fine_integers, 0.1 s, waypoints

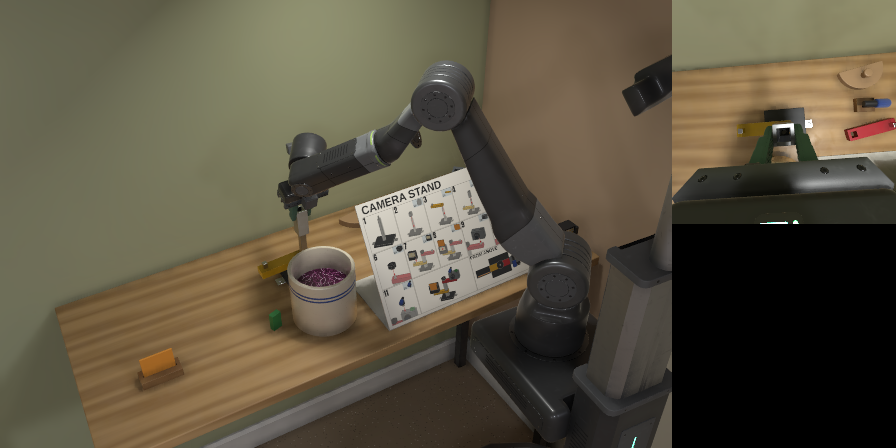R 556 373 191, 37 2 -93, 7 -100 1, 28. Base. Camera -786 801 1191, 75 -29 -60, -39 -92 -5
55583,37304,19055,-30785,-1148,-5988,2753,0,0,0

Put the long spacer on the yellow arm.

55548,37288,14845,-30705,-1111,-5963,0,77,-81,-1
